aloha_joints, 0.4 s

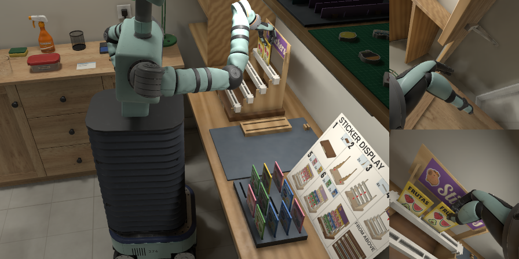R joints 88 4 -34 81 67 -129 100, 540 116 1139, 17 5 -98, 98 12 18, 0, tips 12 35 104, 18 48 106, 4 48 106. L joints -45 51 -49 112 -57 -99 169, 66 377 729, 47 33 -82, -67 -48 -57, 81, tips 13 10 103, 18 -89 104, 3 -90 105. Torso joints 252. Base. Camera 170 -1352 1844, 3 79 -62, 100 -5 -1
[-0.789, 0.889, -0.848, 1.951, -0.990, -1.736, 2.944, 1.00, 0.013, 0.010, 0.103, 0.018, -0.089, 0.104, 0.003, -0.090, 0.105, 1.529, 0.062, -0.600, 1.414, 1.171, -2.250, 1.750, 0.01, 0.012, 0.035, 0.104, 0.018, 0.048, 0.106, 0.004, 0.048, 0.106, 0.252, 0.000, 0.000, 0.000]

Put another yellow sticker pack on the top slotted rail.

[-0.789, 0.890, -0.847, 1.951, -0.990, -1.736, 2.944, 1.00, 0.013, 0.010, 0.103, 0.018, -0.089, 0.104, 0.003, -0.090, 0.105, 1.516, 0.107, -0.688, 1.435, 1.181, -2.176, 1.772, 0.00, 0.012, 0.041, 0.102, 0.018, 0.045, 0.105, 0.004, 0.046, 0.105, 0.252, 0.000, 0.000, 0.000]
